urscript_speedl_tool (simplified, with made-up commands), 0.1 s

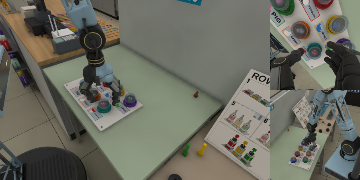R -128 485 510, 3 100 1, 99 -3 12, 72, tips 0 -48 176, 30 46 178, 0 47 178, -30 46 178. Base. Camera 548, 2 65 76, 100 -2 0

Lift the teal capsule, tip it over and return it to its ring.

speedl(in_tool([0.005, -0.001, -0.154, 0.00, 0.00, 0.00]), a=5)
rq_move(134)
set_thumb([0.000, 0.000, 0.000])
set_index([0.000, 0.000, 0.000])
set_middle([0.000, 0.000, 0.000])
set_ring([0.000, 0.000, 0.000])
set_base([0.000, 0.000, 0.00])
